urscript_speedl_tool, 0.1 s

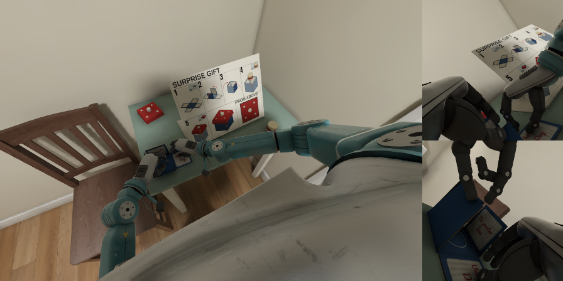R -147 604 330, -47 86 18, -80 -51 32, 12, tips 16 34 124, 21 61 125, 4 61 125. L -177 535 254, 22 82 53, 2 54 -84, 1, tips 14 -35 124, 16 -60 125, 6 -44 74. Base. Camera 627, 0 84 55, 100 0 0

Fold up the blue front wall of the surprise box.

speedl(in_tool([0.000, 0.000, 0.000, 0.00, 0.00, 0.00]), a=5) # right
rq_move(153) # right
set_thumb([0.000, 0.000, 0.000]) # right
set_index([0.000, 0.000, 0.000]) # right
set_middle([0.000, 0.000, 0.000]) # right
speedl(in_tool([-0.061, -0.038, 0.080, -0.13, -0.19, 0.08]), a=5) # left
rq_move(245) # left
set_thumb([0.000, 0.000, 0.000]) # left
set_index([0.000, 0.000, 0.000]) # left
set_middle([0.000, 0.000, 0.000]) # left
set_base([0.000, 0.000, 0.00])
